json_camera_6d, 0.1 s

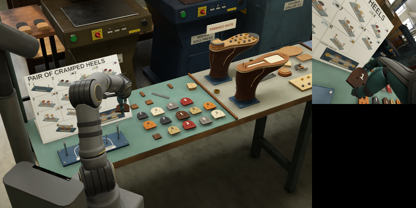R -144 13 1705, 2 81 59, -1 -59 81, 53, tips 13 7 105, 18 73 105, 4 72 105. Base. Camera 1133, -2 -81 -59
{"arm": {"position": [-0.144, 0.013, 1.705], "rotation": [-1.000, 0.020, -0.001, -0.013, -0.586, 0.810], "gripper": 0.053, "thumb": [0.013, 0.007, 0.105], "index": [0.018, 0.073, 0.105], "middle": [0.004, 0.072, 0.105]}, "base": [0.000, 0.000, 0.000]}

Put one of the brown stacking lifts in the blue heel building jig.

{"arm": {"position": [-0.145, 0.013, 1.705], "rotation": [-1.000, 0.020, -0.001, -0.013, -0.586, 0.810], "gripper": 0.039, "thumb": [0.014, 0.018, 0.104], "index": [0.017, 0.066, 0.105], "middle": [0.004, 0.069, 0.105]}, "base": [0.000, -0.001, 0.002]}
